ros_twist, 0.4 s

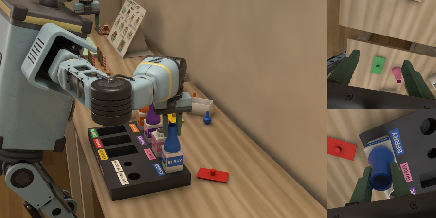R 309 -419 174, 0 -1 -100, -95 30 0, 28. L 349 435 292, 0 0 -100, 99 -17 0, 71. Base. Camera -287 -1472 829, 43 80 -43, 88 -48 -1

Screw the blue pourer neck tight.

right_twist: {linear: {x: 0.001, y: -0.002, z: 0.000}, angular: {x: 0.00, y: 0.00, z: 0.01}}
right_gripper: {position: 0.039}
left_twist: {linear: {x: 0.000, y: 0.000, z: 0.000}, angular: {x: 0.00, y: 0.00, z: 0.00}}
left_gripper: {position: 0.071}
cmd_vel: {linear: {x: 0.000, y: 0.000}, angular: {z: 0.000}}
